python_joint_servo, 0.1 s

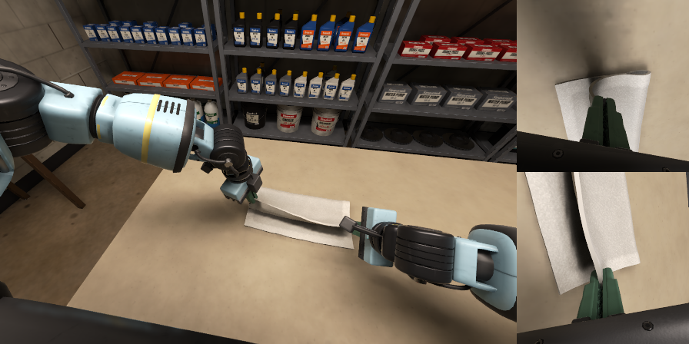R joints 98 55 -99 131 -152 67 -2, 476 -191 869, 62 14 -77, 78 -1 62, 3. L joints 126 26 -119 101 -90 51 142, 519 80 883, 16 -19 -97, 91 -35 22, 3. Torso joints 428. Base. Head 8 46. Camera 182 12 1339, 69 10 -72, 15 -99 0
right.servo_j([1.708, 0.966, -1.732, 2.290, -2.644, 1.162, -0.027])
right.gripper.move(0.003)
left.servo_j([2.206, 0.450, -2.083, 1.760, -1.563, 0.895, 2.479])
left.gripper.move(0.003)
torso.move(0.428)
base.move(0.000, 0.000, 0.000)
head.move(0.148, 0.799)

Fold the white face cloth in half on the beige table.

right.servo_j([1.670, 0.968, -1.748, 2.301, -2.712, 1.165, 0.002])
right.gripper.move(0.000)
left.servo_j([2.188, 0.455, -2.106, 1.804, -1.626, 0.869, 2.543])
left.gripper.move(0.005)
head.move(0.148, 0.802)
